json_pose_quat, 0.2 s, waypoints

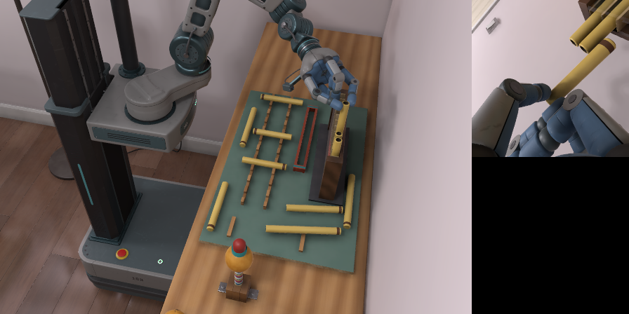R 615 -146 1128, 55 -82 -17, 83 56 0, 12, tips 0 -12 158, -23 0 94, 0 19 158, 17 0 122. Base. Camera 552 -1054 1877, -14 67 -73, 98 21 1
{"arm": {"position": [0.615, -0.146, 1.128], "rotation": [0.567, 0.359, 0.676, -0.305], "gripper": 0.012, "thumb": [0.000, -0.012, 0.158], "index": [-0.023, 0.000, 0.094], "middle": [0.000, 0.019, 0.158], "ring": [0.017, 0.000, 0.122]}, "base": [0.000, 0.000, 0.000]}

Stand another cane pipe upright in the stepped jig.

{"arm": {"position": [0.614, -0.146, 1.107], "rotation": [0.567, 0.360, 0.676, -0.303], "gripper": 0.000, "thumb": [0.000, -0.005, 0.155], "index": [-0.023, 0.000, 0.098], "middle": [0.000, 0.007, 0.152], "ring": [0.024, 0.000, 0.109]}}
